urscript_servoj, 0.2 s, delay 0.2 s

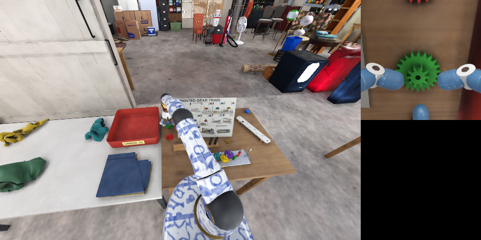R joints -17 70 -5 46 5 64 -47, 675 165 36, 0 0 -100, 50 87 0, 40, tips 0 -29 132, 24 14 132, -24 14 132. Torso joints 595. Base. Camera 19 142 779, 67 -8 -73, -11 -99 0
servoj([-0.2923, 1.2270, -0.0830, 0.7943, 0.0914, 1.1216, -0.8243])
rq_move(183)
set_thumb([0.000, -0.029, 0.132])
set_index([0.024, 0.014, 0.132])
set_middle([-0.024, 0.014, 0.132])
set_torso([0.595])
set_base([0.000, 0.000, 0.0000])

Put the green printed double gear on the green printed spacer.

servoj([-0.2900, 1.2352, -0.0819, 0.8027, 0.0912, 1.1051, -0.8266])
rq_move(182)
set_index([0.025, 0.013, 0.132])
